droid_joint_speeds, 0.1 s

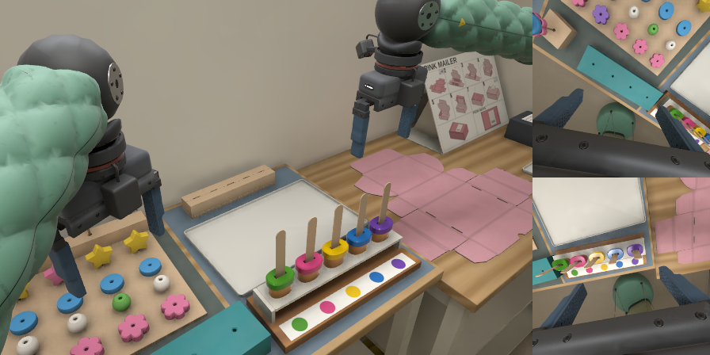R joints 91 59 -76 118 -85 102 -99, 675 -291 293, 3 -1 -100, -37 -93 0, 110. L joints 93 34 -83 89 92 -99 56, 858 124 273, 0 0 -100, 0 -100 0, 110. Torso joints 688. Camera 519 323 601, 45 -71 -54, -85 -53 -1

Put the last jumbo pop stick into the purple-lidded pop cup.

done
